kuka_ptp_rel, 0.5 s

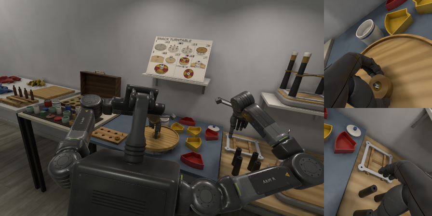R joints 145 69 -91 105 -101 97 -126, 539 -389 193, 0 0 -100, 92 -39 0, 96, tips 15 -12 123, 21 106 124, 4 106 125, -13 107 122, -28 104 102. L joints 130 20 -98 98 71 -81 85, 608 18 64, 1 1 -100, -100 -8 -1, 43, tips 14 -14 124, 25 -71 126, 7 -72 126, -10 -43 55, -22 -42 51. Torso joints 80. Base. Camera -282 -138 594, 92 14 -37, 18 -98 8

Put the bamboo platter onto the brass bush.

L: PTP_REL {A1 2.40, A2 0.94, A3 2.37, A4 -0.83, A5 2.89, A6 -2.12, A7 -2.86}
L: GRIP(61.2)
L: SET_thumb({thumb_x -0.1, thumb_y 5.7, thumb_z 0.1})
L: SET_index({index_x -0.7, index_y -12.7, index_z 0.1})
L: SET_middle({middle_x 0.0, middle_y -12.7, middle_z 0.3})
L: SET_ring({ring_x 0.4, ring_y 0.7, ring_z 5.0})
L: SET_little({little_x -0.8, little_y 0.4, little_z 3.6})
